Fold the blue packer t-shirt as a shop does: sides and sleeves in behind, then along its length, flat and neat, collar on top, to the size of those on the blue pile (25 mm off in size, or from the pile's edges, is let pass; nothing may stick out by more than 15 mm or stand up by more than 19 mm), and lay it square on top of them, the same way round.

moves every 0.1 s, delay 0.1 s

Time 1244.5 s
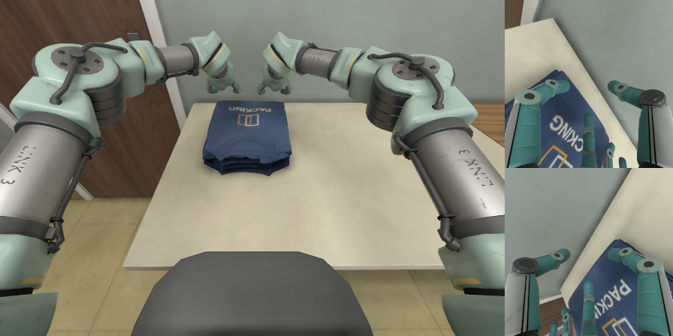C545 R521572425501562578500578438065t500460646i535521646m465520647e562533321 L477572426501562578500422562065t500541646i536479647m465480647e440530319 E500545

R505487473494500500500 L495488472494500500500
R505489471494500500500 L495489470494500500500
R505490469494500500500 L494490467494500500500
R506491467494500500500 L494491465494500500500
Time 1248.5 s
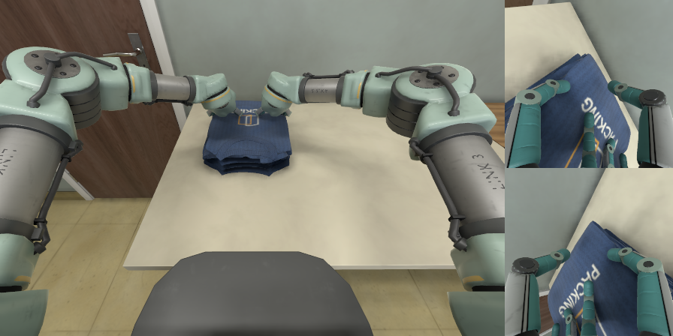C545 R520587415501559580499580441064t500460646i535520647m465520647e571537321 L478587415501559581501419559065t500541646i535480647m465480647e431531319 E500545

R500489498 L500488499i500499500
R500485498 L500484498
R500483497 L500482497m499500500
R500482497 L500483496
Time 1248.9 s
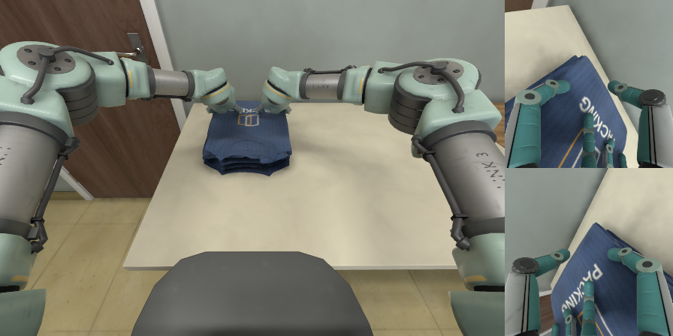C545 R520583415501560580499580440065t500460646i535520647m465520647e571534320 L478583414501559581500419559065t500541646i535479647m465480646e430529318 E500545

R500485494499500500500 L500486494498500500500
R500489491497500500500 L500489491497500500500
R500491487496500500500 L500491487495500500500
R500492484495500500500 L500493484495500500500
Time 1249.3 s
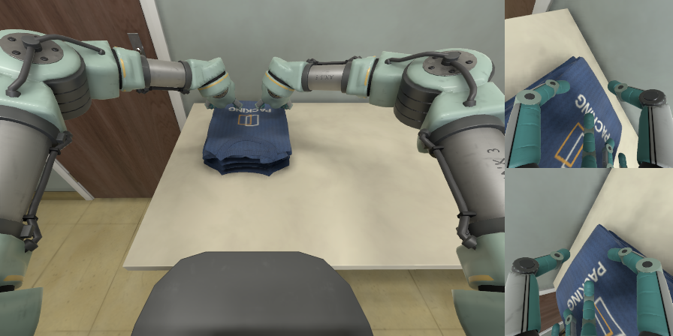C545 R520580413501561579499579439065t500460646i535520647m465520647e572532320 L478579412501561579501421561065t500541646i535479647m465480646e430526317 E500545

R499494481495499500500 L499494481495500500500e498489496
R499495479495500500500 L499495479496500500500
R499496478496500500500 L499497478496500500500
R499498478 L500498478497500500500
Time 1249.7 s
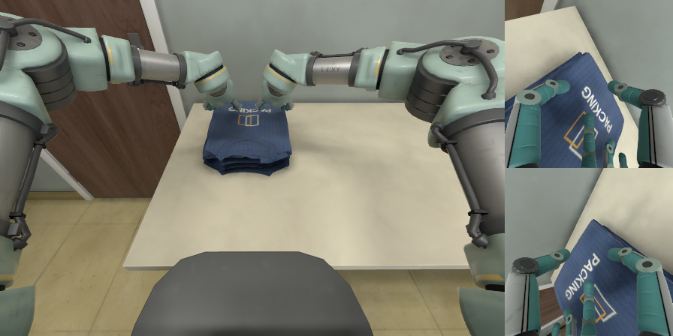C545 R520578406500566575500575434065t500460646i535520647m465520647e574528318 L478578406501565576500424565065t500541646i535479647m465480646e428522315 E500545

R499501477498500500500 L499501477
R499503476 L500503476
R500506477 L500505477
R500507481 L500507481
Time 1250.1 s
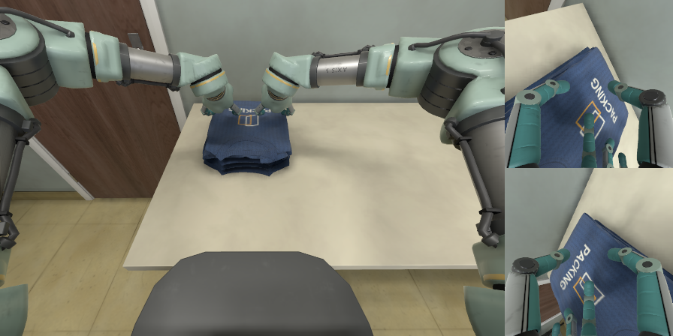C545 R520579398500567574500574433065t500460646i535520647m465520647e578525317 L478579397501567574501426567065t500541646i535479647m465480646e424518312 E500545

R500510488 L499510488
R500512494e499506502 L500512494
R500514497e498508503 L500514497
R499514498e498509503 L501514498
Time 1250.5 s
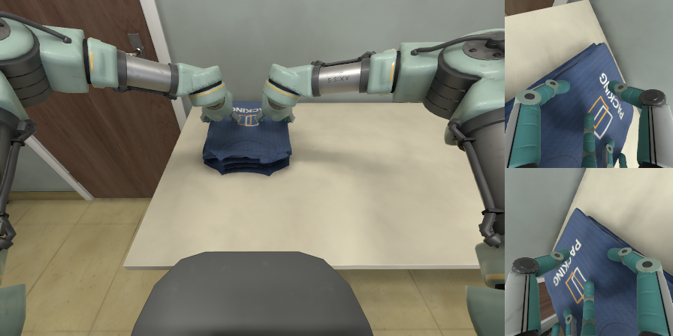C545 R520583395501567574499574433065t500460646i535520647m465520647e578526317 L478583395501567574500426567065t500541646i535479647m465480646e423519312 E500545

R500512498e498510504 L501512498
R500509498e498508503 L501509499
R500505499
Ri500500499 L500502499
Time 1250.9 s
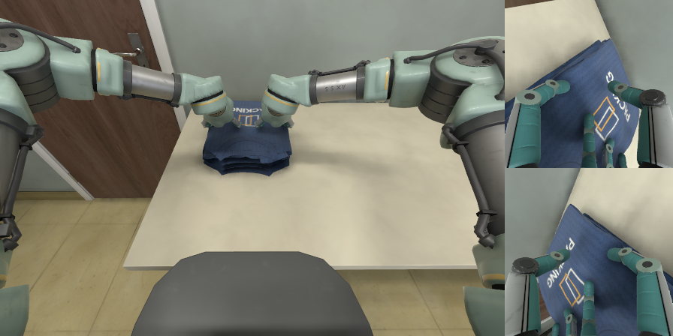C545 R520588395501567574499574433065t500460646i535520647m465520647e578528318 L478588394501567574500426567065t500541646i535479647m465480646e423522314 E500545

hold
R500499499
Ri500501500m499501500 Lm500499501
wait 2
R500495499t500498500i501502500m497502500 L500495499t500502500i501499500m498498500
R500490499t500490500i510507500m488507500 L500490499t500510500i510494500m490493500
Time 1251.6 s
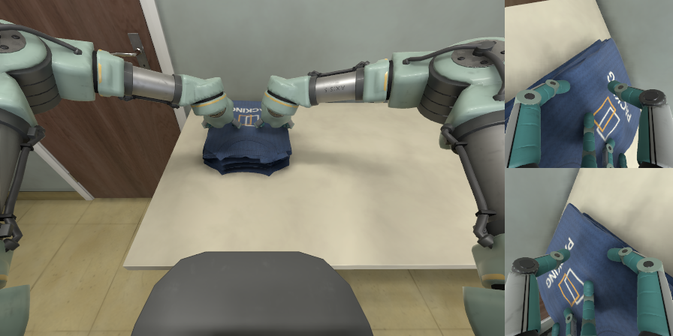C545 R519588395500567574499574433064t500460646i535520646m465520646e578528318 L478588394501567574500426567065t500541646i535480647m465480647e423522314 E500545

R500483499t500482500i519513500m479513499 L500483498t500518500i519489499m480487499
R500479498t500476500i529518498m470518497 L500479498t500524500i523487499m473484498
R501477497i519511499m483510499 L500477497499500500500i516491500m483491499
R501477495498500500500i507503500m494503500 L499476496498500500500i508496500m493497500
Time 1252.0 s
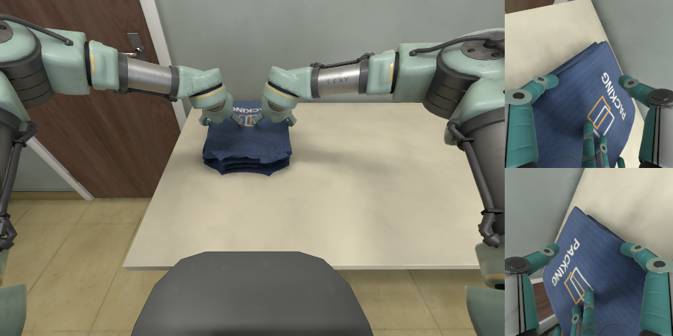C545 R519583394500567574500574433113t500439647i557534646m442534646e578526317 L478582394501567574501426567110t500562647i554469646m444467646e423520313 E500545

R503477492496500501500 L497478492496500500500i502499500e501485493
R506478489494500501500i497498501m503498501 L494479488494500500500e498484492
R510480484493500500500 L491481483492500500500
R514482479492500500500i499499500 L489482479492500500500
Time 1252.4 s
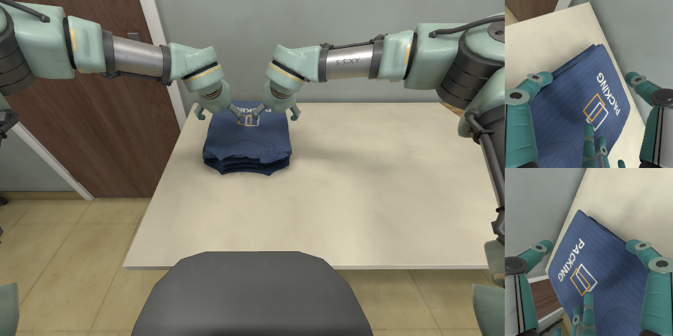C545 R521575392500571570499570429119t500433647i559534647m441534646e580521315 L477575391501571570500430571119t500567647i558467647m441466647e422514310 E500545

R516485475492500500500 L486484475492500500500
R517486473492500500500 L484486472492500501500
R518487472492500500500 L483487471492499501500
R518487471492500500500 L483488471492500500500
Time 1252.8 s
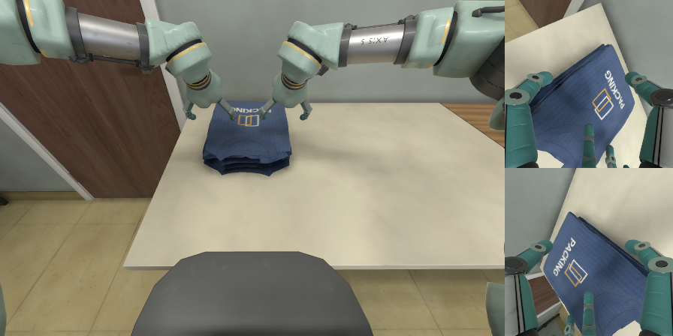C545 R526570383500578563499563422118t500433646i558534647m442534646e585516311 L472570383501578563501437578119t500567647i558467647m441466647e417509305 E500545

R517488472492500500500 L484489472492500500500
R516489473493500500500 L485488473492500500500
R515489474493500500500 L486489474493500500500
R515490474494500500500 L487489474494500500500
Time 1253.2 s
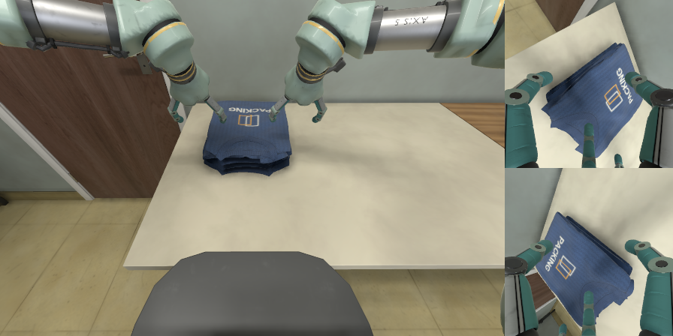C545 R532567374500583556499556417118t500433646i558534647m442534646e592512306 L466567373501583555501445583119t500567647i558467647m441466647e411505300 E500545

R514490474494500500500 L487490473494500500500
R514490473494500500500 L487490472494500500500
R514490472494500500500 L486491472494499500500
R514491472494500500500 L486491472494500501500
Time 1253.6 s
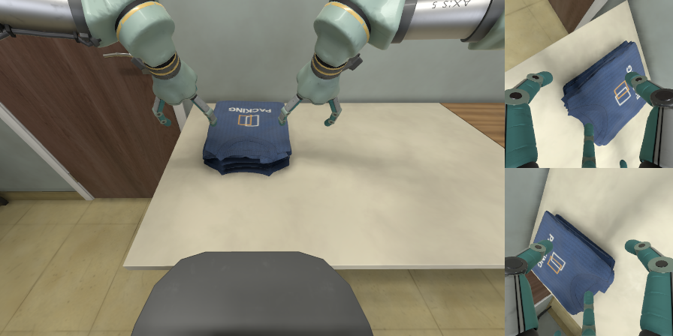C545 R537564364500587550499550413118t500433646i558534647m442534646e598509301 L461564363501587549501451587119t500567647i558467647m441466647e405502294 E500545

R514492472494500500500e513492485 L486491472494500501500
R514492472494500500500 L487492472494500500500
R513493473495500500500 L487493473495500500500
R512494474495500500500 L488494475495500500500
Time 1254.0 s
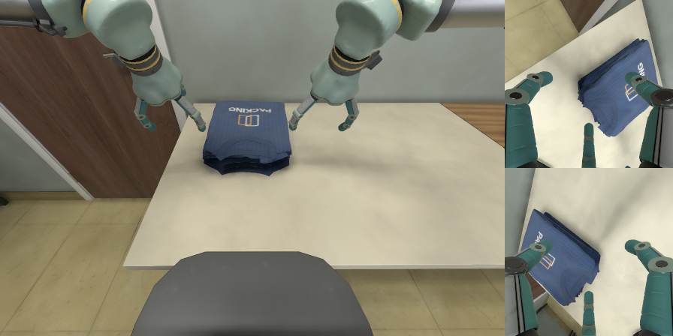C545 R543561354499590543499543410118t500433646i558534647m442534646e605505294 L456561352500591542501458591119t500567647i558467647m441466647e399500287 E500545

R510495478496500500500 L490495478496500500500e492496488
R509495481496500500500 L492496481496500500500
R507497485 L494497485
R505498489498500500500 L495498489498500500500
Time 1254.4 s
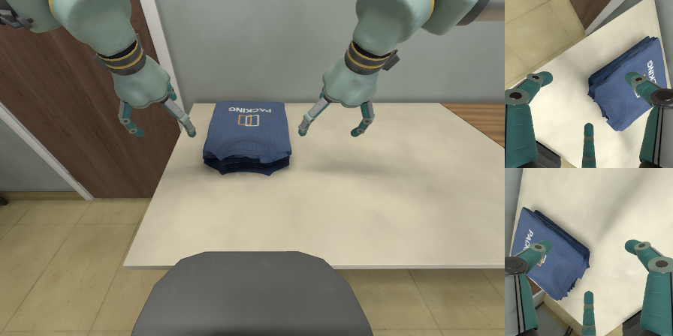C545 R546560347499592539499539408118t500433646i558534647m442534646e608505291 L453560346501592539501461592119t500567647i558467647m441466647e396499283 E500545

R503498493 L497498493
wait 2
L500499499
hold
Rt500503500i496498500m504498500
R498500498t500511500i490494500m511494500
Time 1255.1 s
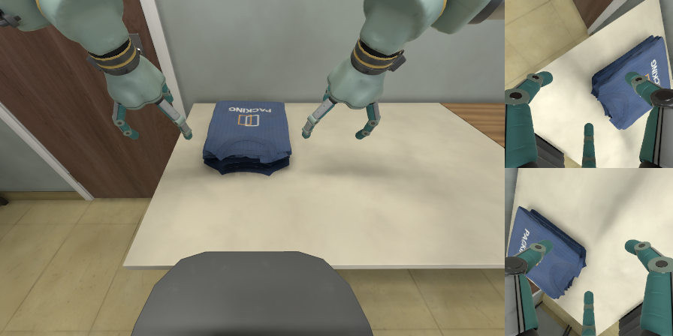C545 R547560345499593538499538407118t500433646i558534647m442534646e609505289 L452559344501593537501463593119t500567647i558467647m441466647e394499281 E500545

R496501497501500500500t500511500i490494500m511494500
R494503496502500500500t500509500i490494500m511494500
R492504495503500500500t500505500i490494500m511494500
R490506494504500500500t500504500i490494500m511494500
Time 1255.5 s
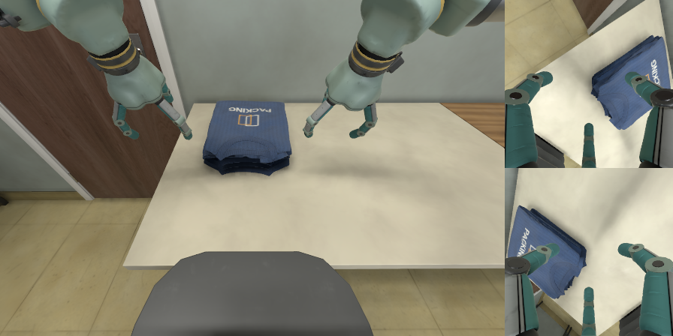C545 R546560344499592539499539408093t500445647i547527647m454527646e609505290 L452560344501593537501463593119t500567647i558467647m441466647e394499281 E500545

R488507493505500500500t500505500i490494500m510494500
R487509493505500500500t500507500i490494500m510494500
R485510493506500500500t500509500i490494500m510494500
R485511493506500499500t500512500i490495500m509495500
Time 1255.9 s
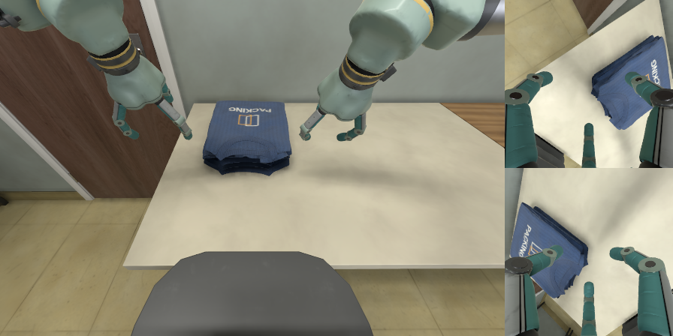C545 R542563343500590544499544410073t500450647i537521647m464521646e608505291 L452560344501593537501463593119t500567647i558467647m441466647e394499281 E500545

R484512493506499499500t500512500i495498500m504498500
R484512494506499500500t500512500i496498500m503498500
R484512494506500500500t500502499i496497499m504498499
R485512495506500500500t500506498i488493496m512493496
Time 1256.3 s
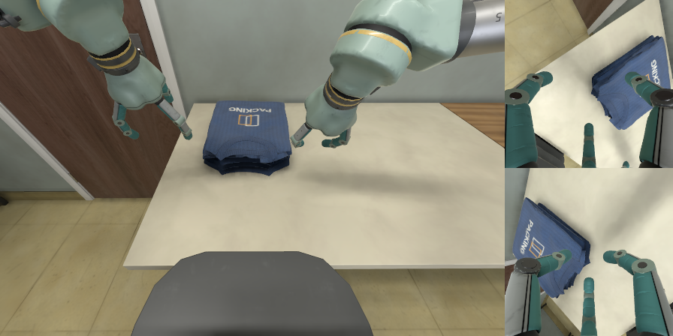C545 R537567341500587550500550413052t500464647i528517647m472516646e604505295 L452560344501593537501463593119t500567647i558467647m441466647e395499281 E500545

R486512495506500500500t500502500i498499500m502499500
R486513496506499500500t500509499i492496498m507496498
R486513496506500500500t500500501i506503502m494503502
R486513497506500500500t500500501
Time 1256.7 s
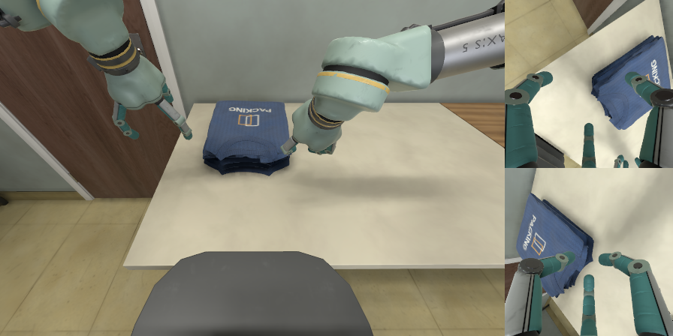C545 R531572340500583556500556417038t500469646i522513645m478513645e599506298 L452560344501593537501463593119t500567647i558467647m441466647e395499281 E500545

R486513497507500500500
R486514498507500500500
R486515498507499500500i501501500
R486515499507500500500
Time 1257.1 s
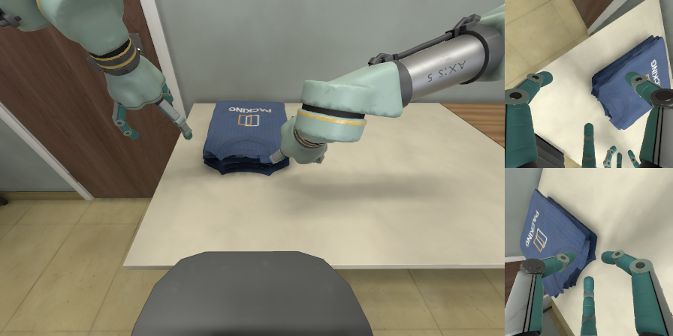C545 R526577339500578563500563422045t500469647i527515646m474515646e592507303 L452560344501593537501463593119t500567647i558467647m441466647e395499281 E500545

R486515499507500500500
R486516500507500500500e473506514
R487516500507500500500e474505513
R489515501507500500500
